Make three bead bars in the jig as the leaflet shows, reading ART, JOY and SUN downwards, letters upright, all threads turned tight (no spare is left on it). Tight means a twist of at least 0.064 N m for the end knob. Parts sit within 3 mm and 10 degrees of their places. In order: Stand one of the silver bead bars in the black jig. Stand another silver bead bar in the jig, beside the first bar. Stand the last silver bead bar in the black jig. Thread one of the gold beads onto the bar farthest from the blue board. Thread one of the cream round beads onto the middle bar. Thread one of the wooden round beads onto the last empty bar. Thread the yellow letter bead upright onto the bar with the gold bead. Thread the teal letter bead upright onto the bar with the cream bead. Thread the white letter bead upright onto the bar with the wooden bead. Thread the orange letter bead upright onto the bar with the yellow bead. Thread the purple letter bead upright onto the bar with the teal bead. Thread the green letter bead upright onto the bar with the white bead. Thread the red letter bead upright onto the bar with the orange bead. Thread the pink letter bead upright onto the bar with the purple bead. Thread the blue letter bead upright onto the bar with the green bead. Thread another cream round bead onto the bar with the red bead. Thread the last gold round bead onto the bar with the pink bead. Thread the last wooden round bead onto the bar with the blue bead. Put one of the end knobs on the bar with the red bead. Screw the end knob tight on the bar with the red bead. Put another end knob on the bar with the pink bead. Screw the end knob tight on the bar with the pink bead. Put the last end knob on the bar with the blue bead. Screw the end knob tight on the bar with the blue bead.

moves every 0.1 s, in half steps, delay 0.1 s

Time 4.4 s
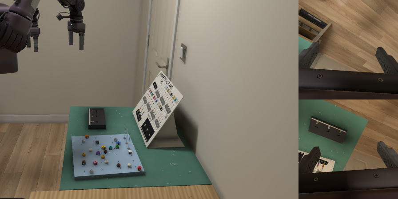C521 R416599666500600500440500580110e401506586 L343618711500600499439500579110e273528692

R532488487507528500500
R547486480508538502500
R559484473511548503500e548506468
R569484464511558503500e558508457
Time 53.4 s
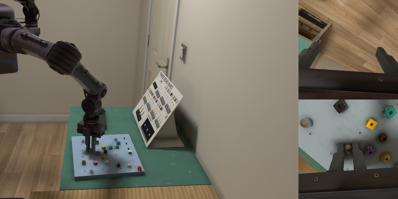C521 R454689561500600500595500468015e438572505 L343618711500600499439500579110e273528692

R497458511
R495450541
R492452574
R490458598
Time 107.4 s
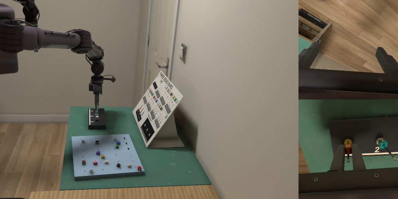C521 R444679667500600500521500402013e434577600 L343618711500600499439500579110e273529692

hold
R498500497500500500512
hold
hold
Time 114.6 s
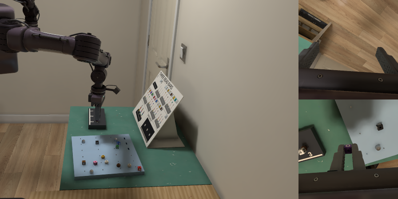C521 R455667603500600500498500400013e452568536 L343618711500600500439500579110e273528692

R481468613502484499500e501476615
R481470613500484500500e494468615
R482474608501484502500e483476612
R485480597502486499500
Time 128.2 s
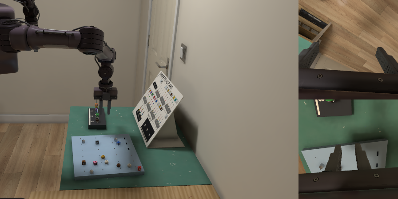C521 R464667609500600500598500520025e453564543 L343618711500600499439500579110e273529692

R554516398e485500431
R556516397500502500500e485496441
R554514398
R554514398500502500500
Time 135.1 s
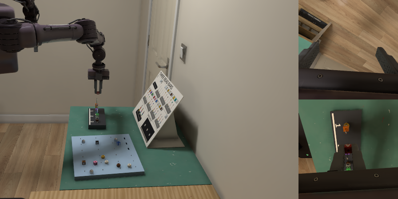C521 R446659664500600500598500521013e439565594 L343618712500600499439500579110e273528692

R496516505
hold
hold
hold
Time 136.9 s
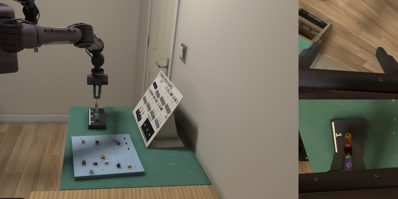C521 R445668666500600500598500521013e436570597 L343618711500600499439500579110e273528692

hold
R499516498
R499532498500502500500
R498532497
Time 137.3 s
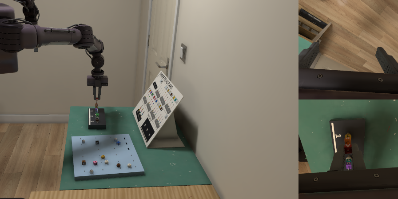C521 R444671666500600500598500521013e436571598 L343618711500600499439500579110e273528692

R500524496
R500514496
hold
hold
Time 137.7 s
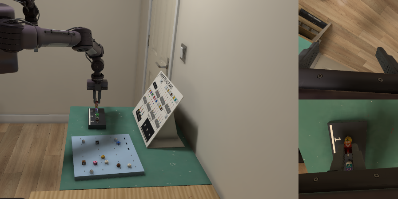C521 R444675666500600500598500521013e435574599 L343618711500600499439500579110e273528692

hold
R500500496500500500512
hold
hold
hold
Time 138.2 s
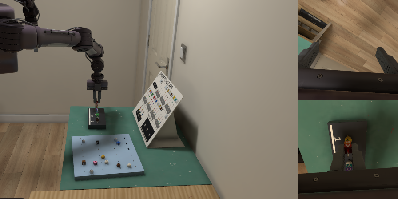C521 R444675666500600500598500521013e435575599 L343618711500600499439500579110e273528692

hold
hold
R498494497
R498474497
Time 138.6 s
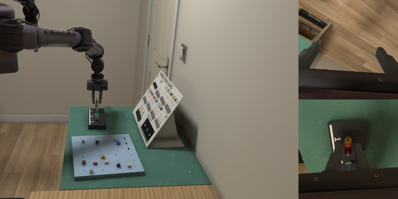C521 R444675666500600500598500521025e435575599 L343618711500600499439500579110e273528692

R500454496
R502444485500502500500
R504444469500506500500
R509458438500516500500
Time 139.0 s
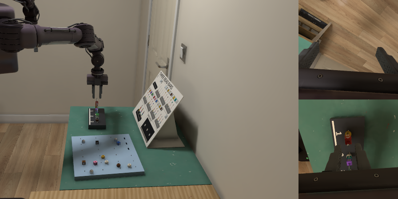C521 R445666665500600500598500519025e437570596 L343618711500600499439501579110e273528692

R514478404500524500500
R517492388500528500500
R517500383501528502500
R513504384499528503500
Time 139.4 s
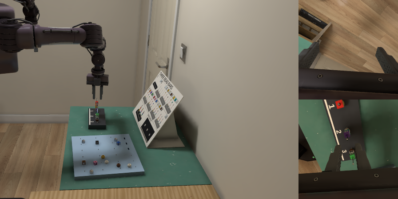C521 R448661644501600500600499501025e448566578 L343618711500600499439501579110e273528692

R511508385498530501500
R514510386500530500500
R514512386500530500500
R513516384498530501500e494502400
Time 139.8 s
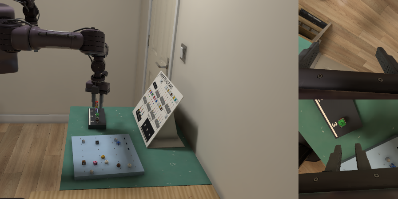C521 R452663619500600501598500479025e453567553 L343618711500600499439501579110e273528692

R513518384498530501500e486500402
R513518384500530500500
R511518385500530500500
R510520388500530500500
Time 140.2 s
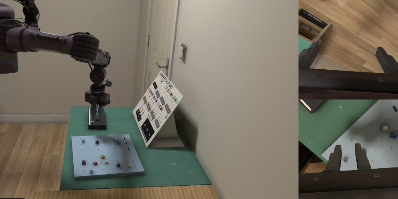C521 R455667594500600500590500456025e450568529 L343618711500600499439501579110e273528692

R512520387500530500500
R512520387498530501500
R512520387498530501500
R510520388500530500500
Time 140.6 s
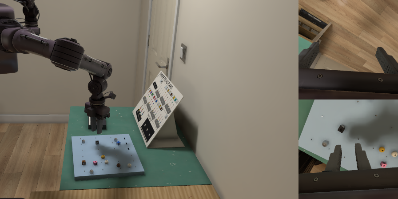C521 R458672569500600500577500437025e440569508 L343618711500600499439500579110e273528692

R510520388500528500500
R510522395500526500500
R508524408499524498500
R507528428499520498500
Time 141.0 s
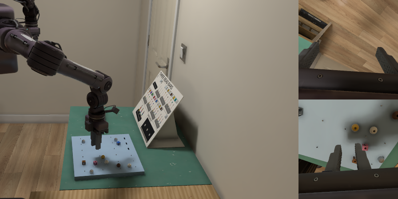C521 R461677545500600500562500422025e427570493 L343618711500600499439500579110e273528692

R505530447500514500500
R501526471
R500520488499502498500
R498512497
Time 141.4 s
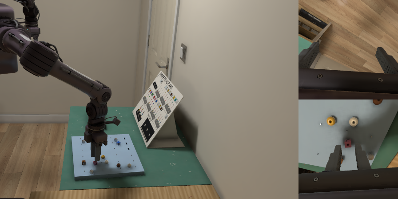C521 R463683535500600500555500417025e423570490 L343618711500600500439500579110e274528692

hold
hold
hold
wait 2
R499498503
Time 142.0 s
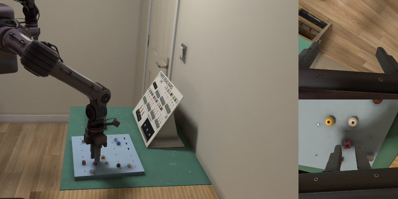C521 R462685535500600500555500416025e424570490 L343618711500600500439500579110e274528692

R498498504
hold
hold
hold
R499508498
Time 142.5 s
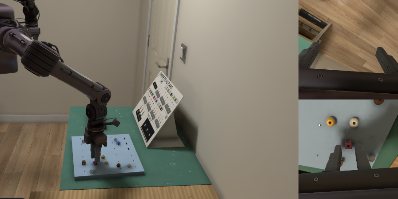C521 R462684536500600500555500416025e424570490 L343618711500600499439500579110e274528692

R500518500500498500500
R500520500
R500514500
R497506499
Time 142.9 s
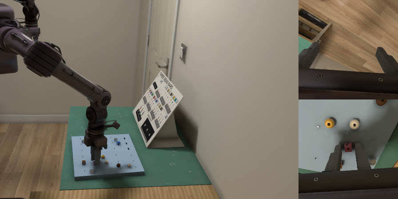C521 R463688536500600500556500417025e426570492 L343618711500600499439500579110e274528692

hold
hold
hold
R498500501500500500475
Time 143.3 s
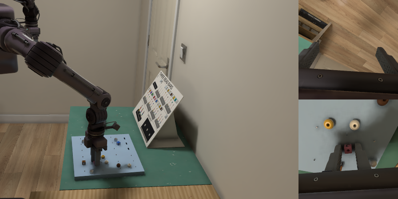C521 R463689536500600500556500417025e426570492 L343618711500600500439500579110e273528692

hold
hold
R499498498
hold
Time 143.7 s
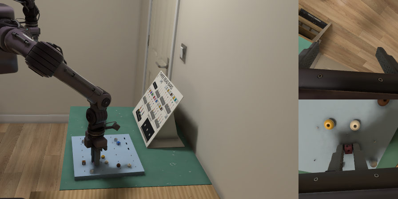C521 R463689536500600500556500417013e426571492 L343618711500600499439500579110e274528692

hold
R497494499
R498478504
R497460514
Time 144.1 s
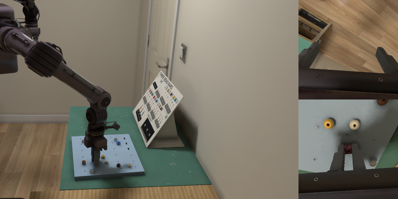C521 R462688536500600500556500417013e426570492 L343618711500600499439500579110e274528692

R493454542500504500500
R487458574500508500500
R486466598500510500500
R486472610500510500500e562500558
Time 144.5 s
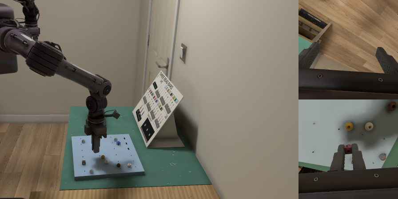C521 R461679548501600500552500415013e427570493 L343618711500600500439500579110e274528692

R484476611500510500500e566496568
R485476608500510500500
R484474607501512502500
R483472609501512502500
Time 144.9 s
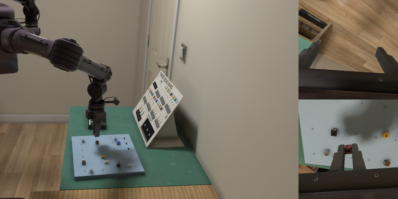C521 R458673572500600500545500411013e440570507 L343618711500600499439500579110e274528692

R483474609500510500500
R485474608500510500500e542496601
R484474611500512500500e534492604
R485472608502512499500e526494602
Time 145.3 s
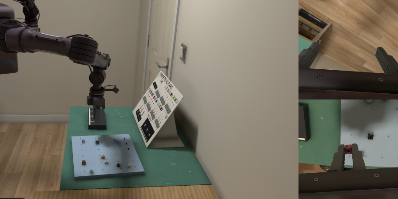C521 R454668597500600500537500407013e450569527 L343618711500600500439500579110e273528692

R485472608502510499500e520494603
R487474607500510500500
R485474608500510500500e500482610 Le506496501
R486476606502510499500e490460612
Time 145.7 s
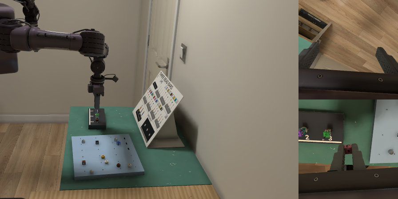C521 R451662621500600499529500404013e453568550 L343618711500600499439500579110e273528692

R489478599502510499500e481466609
R489482589502508499500
R491496572502506499500
R493510554500504500500
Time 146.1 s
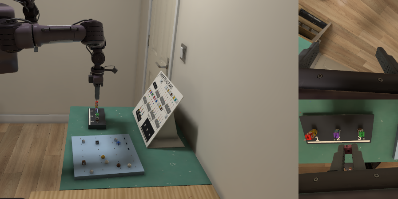C521 R448658643500600500523500403013e450562572 L343618712500600499439500579110e273528692

R496518528
R499518510
R500510500
hold
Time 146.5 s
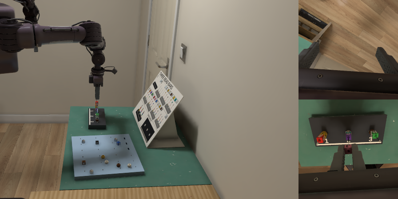C521 R447662649500600499522499402013e447564581 L343618711500600499439500579110e273528692

hold
hold
hold
R501500497
R501508497500502500500
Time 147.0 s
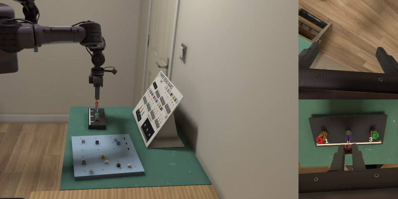C521 R447662649500600500522500402013e447565581 L343618711500600499439500579110e273528692

R501520497
R501524497
R501520497
R501522497
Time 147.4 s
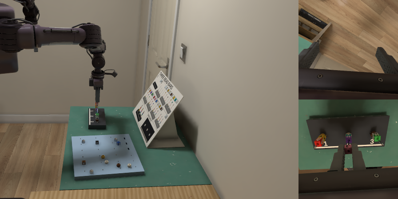C521 R448666650500600499521499402013e446567582 L343618711500600499439500579110e273528692

R499530498
R499534498
R500532496
R501520497
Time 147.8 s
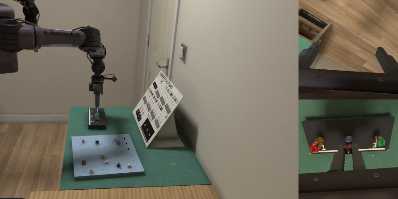C521 R447673650500600499521499402013e446571583 L343618711500600499439500579110e273528692

R498508497
hold
hold
hold
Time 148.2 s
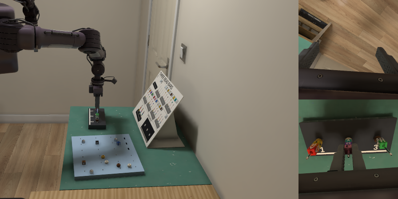C521 R447675650500600500521499402013e445572583 L343618711500600499439500579110e273528692

hold
hold
R501498494
hold
hold
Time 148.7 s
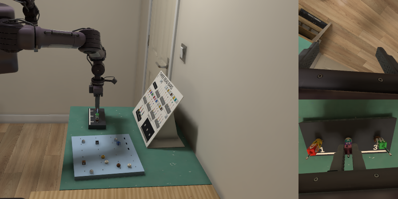C521 R448675649500600499521499402013e445572583 L343618711500600499439500579110e273528692

hold
R498500497500500500512
hold
hold
hold
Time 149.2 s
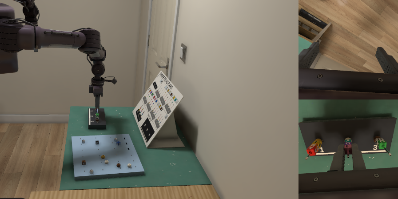C521 R448675649500600499521499402013e445572583 L343618711500600499439500579110e273528692

hold
R501498497
R501486497
R499464498
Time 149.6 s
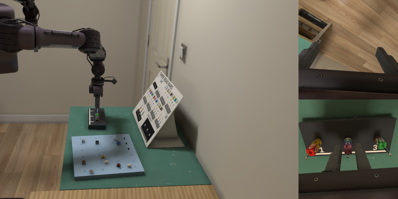C521 R448675649500600499521499402025e445572583 L343618711500600499439500579110e273528692

R502448492503502501500
R508440483501506502500
R522450463500516500500
R537476435500528500500e519482443
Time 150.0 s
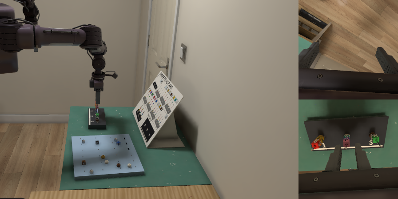C521 R448665648500600500519500402025e447567579 L343618711500600499439501579110e273528692

R548500414500538500500
R552514402500542500500
R549524397500542500500
R545528399500542500500
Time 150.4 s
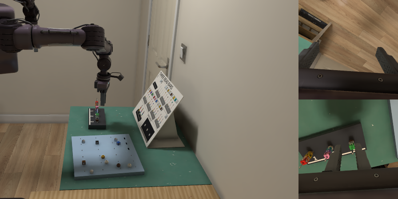C521 R459664631500600500492500400025e452566563 L343618711500600499439501579110e273528692

R544528400500542500500
R544530400500542500500
R545530399500542500500e495508435
R544530397498542501500e490506438
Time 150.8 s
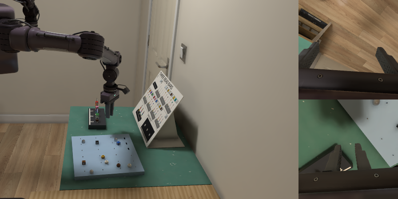C521 R469670609500600500461501408025e453569544 L343618711500600499439501579110e273528692

R541528404500540500500
R537526411500536500500
R532526426500530500500
R522532444500522500500
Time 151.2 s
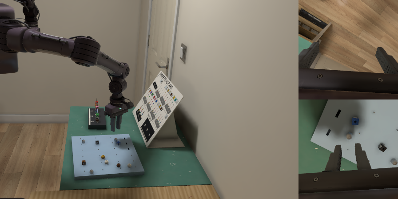C521 R479677588500600500435500424025e450571530 L343618711500600499439500579110e273528692

R512532467499512498500
R507526484499506498500
R501516497
R497506499
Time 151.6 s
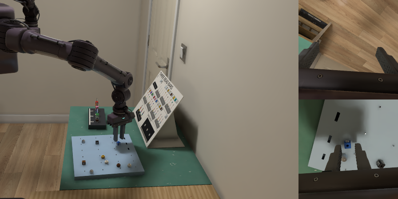C521 R483684580500600500426500432025e449574527 L343618711500600499439500579110e273528692

hold
hold
hold
hold
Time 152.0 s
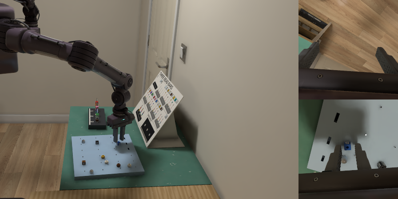C521 R483685580500600500426500432025e449575527 L343618711500600499439500579110e273528692

hold
R498498501
hold
R498498501
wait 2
R499508498500502500500
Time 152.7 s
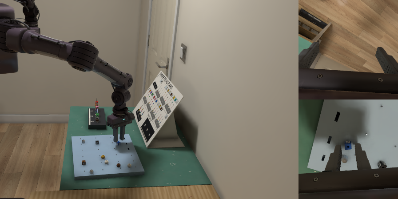C521 R483685580500600500426500432025e450575527 L343618711500600499439500579110e273528692

R499516498
R497518499
R497514499
R499508498
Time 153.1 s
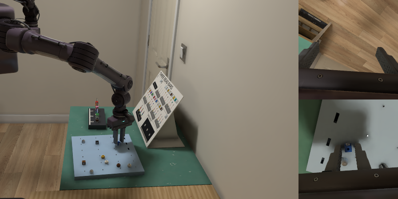C521 R483688580500600500426500433025e450576528 L343618711500600499439500579110e273528692

hold
hold
hold
R497498499500502500475
hold
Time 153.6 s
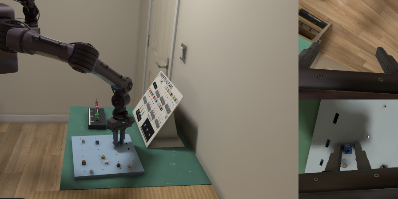C521 R483689580500600500426500433025e450577529 L343618711500600499439500579110e273528692

hold
R499498498
hold
hold
R498486501
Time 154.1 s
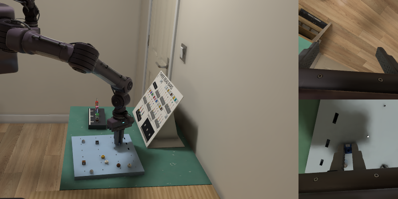C521 R483689580500600500425500434013e450577529 L343618711500600499439500579110e273528692

R497466502
R484452519500506500500
R469450548500514500500e506484513
R455454571500520500500e511486533
